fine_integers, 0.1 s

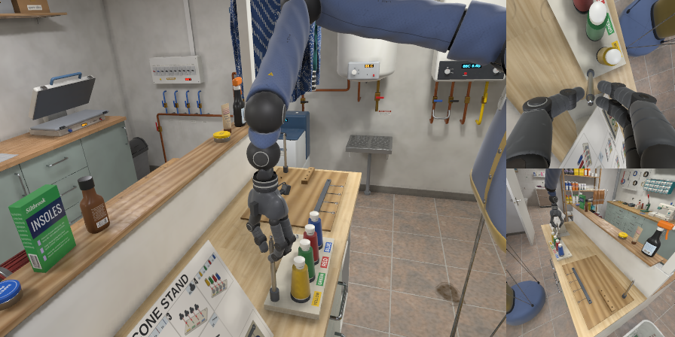R 631 85 1055, 0 -1 -100, -89 45 0, 20, tips 0 -22 176, 15 21 178, -15 20 178. Base. Camera 376 784 1600, 35 -85 -39, -94 -35 -7
63114,8528,105516,16509,-26700,72,2042,0,-2219,17625,1517,2097,17793,-1517,2049,17754,0,0,0

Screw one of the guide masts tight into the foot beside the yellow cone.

62797,8711,105611,21976,-22379,-64,2070,0,-2228,17623,1517,2165,17777,-1517,2032,17695,1,3,2
